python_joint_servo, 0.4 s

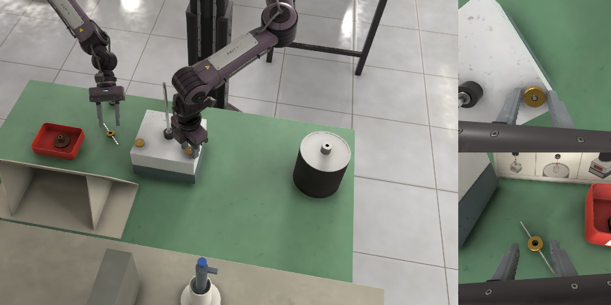R joints 47 61 -120 102 34 -26 -109, 427 -231 797, 73 23 -65, 29 -96 0, 44. L joints 75 15 -92 61 -77 -9 99, 552 79 896, 0 -1 -100, 59 80 -1, 38. Torso joints 820. Base. Camera 1376 309 2025, -59 -8 -80, -18 98 4
right.servo_j([0.820, 1.065, -2.097, 1.787, 0.601, -0.460, -1.904])
right.gripper.move(0.044)
left.servo_j([1.312, 0.260, -1.613, 1.069, -1.347, -0.162, 1.728])
left.gripper.move(0.038)
torso.move(0.820)
base.move(0.000, 0.000, 0.000)

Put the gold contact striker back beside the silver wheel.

right.servo_j([0.819, 1.064, -2.097, 1.786, 0.602, -0.460, -1.904])
left.servo_j([1.288, 0.267, -1.568, 1.066, -1.362, -0.197, 2.573])
torso.move(0.821)
